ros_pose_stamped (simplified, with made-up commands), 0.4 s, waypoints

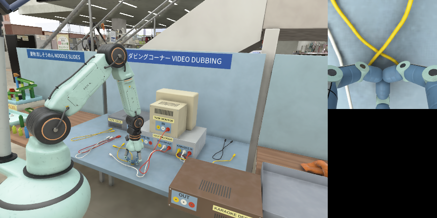R 361 -118 8, -1 0 -100, 56 -83 0, 0, tips 0 -8 134, 7 4 133, -7 5 134. Base. Camera -439 -661 622, 86 41 -29, 44 -90 4
pose: {position: {x: 0.3613, y: -0.1180, z: 0.0077}, orientation: {x: -0.956, y: -0.294, z: 0.003, w: 0.001}}
gripper: {position: 0.0005}
thumb: {thumb_x: 0.0000, thumb_y: -0.0078, thumb_z: 0.1338}
index: {index_x: 0.0074, index_y: 0.0044, index_z: 0.1334}
middle: {middle_x: -0.0068, middle_y: 0.0047, middle_z: 0.1335}
base: {forward: 0.0000, left: 0.0000, turn_left: 0.000}

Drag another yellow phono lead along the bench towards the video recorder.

pose: {position: {x: 0.3605, y: -0.1193, z: 0.0059}, orientation: {x: -0.956, y: -0.295, z: 0.003, w: 0.000}}
gripper: {position: 0.0234}
thumb: {thumb_x: 0.0000, thumb_y: -0.0206, thumb_z: 0.1326}
index: {index_x: 0.0180, index_y: 0.0107, index_z: 0.1322}
middle: {middle_x: -0.0179, middle_y: 0.0102, middle_z: 0.1324}
